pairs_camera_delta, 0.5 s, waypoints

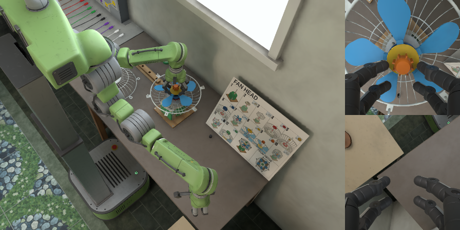R 94 335 1140, 0 53 85, -12 -84 53, 36, tips 19 -26 147, 18 26 146, -18 26 147, -18 -26 147. L 14 -121 1432, 0 54 84, 99 10 -6, 42, tips 19 29 146, 18 -29 147, -18 -26 146, -18 26 146. Base. Camera 1350, 0 -54 -84

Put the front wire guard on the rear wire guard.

R: position x=+0 y=+0 z=+0 rotation rx=-0.1 ry=+0.0 rz=+0.0 grip=+1 thumb thumb_x=+0 thumb_y=+0 thumb_z=+0 index index_x=+0 index_y=+0 index_z=+0 middle middle_x=+0 middle_y=+0 middle_z=+0 ring ring_x=+0 ring_y=+1 ring_z=+0 | L: position x=-1 y=-15 z=-25 grip=-3 thumb thumb_x=+0 thumb_y=-2 thumb_z=+0 index index_x=+0 index_y=+1 index_z=+0 middle middle_x=+0 middle_y=-1 middle_z=+0 ring ring_x=+0 ring_y=+1 ring_z=+0 | base forward=+0 left=+0 turn_left=+0.0
